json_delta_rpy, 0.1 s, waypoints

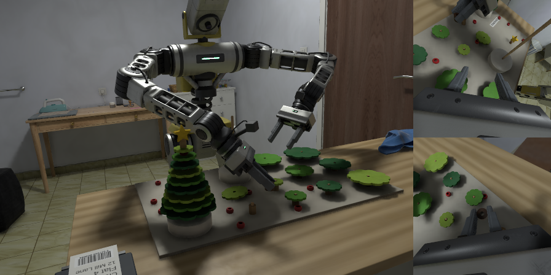R 621 -72 75, 41 58 -71, 82 -57 1, 23. L 450 84 121, 15 -72 -67, -93 -34 15, 61. Base. Camera 1219 -460 377, -91 35 -24, 37 93 -6

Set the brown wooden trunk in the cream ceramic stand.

{"right": {"position": {"x": -112.7, "y": -10.0, "z": 92.3}, "rotation": {"roll": 0.4, "pitch": 0.3, "yaw": 17.8}, "grip": 0.15}, "left": {"position": {"x": -36.6, "y": 75.1, "z": -4.7}, "rotation": {"roll": -9.8, "pitch": 20.4, "yaw": 11.0}}}
